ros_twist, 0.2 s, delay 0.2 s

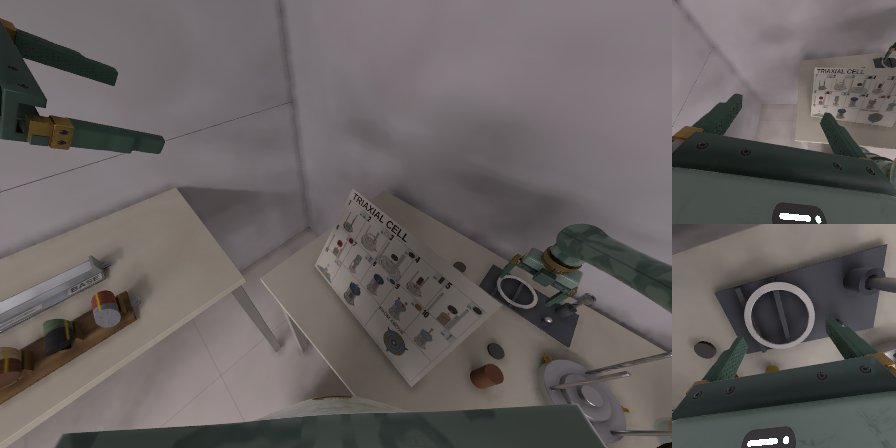R 389 -566 911, -1 -1 -100, -76 -65 1, 110. L 396 230 1412, 69 -45 -57, -71 -59 -40, 110. Base. Camera 108 -4 1511, 68 -3 -73, -4 -100 0

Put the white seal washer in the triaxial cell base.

right_twist: {linear: {x: 0.000, y: 0.017, z: -0.059}, angular: {x: 0.00, y: 0.00, z: 0.00}}
right_gripper: {position: 0.110}
left_twist: {linear: {x: 0.000, y: 0.000, z: 0.000}, angular: {x: 0.00, y: 0.00, z: 0.00}}
left_gripper: {position: 0.110}
cmd_vel: {linear: {x: 0.000, y: 0.000}, angular: {z: 0.00}}
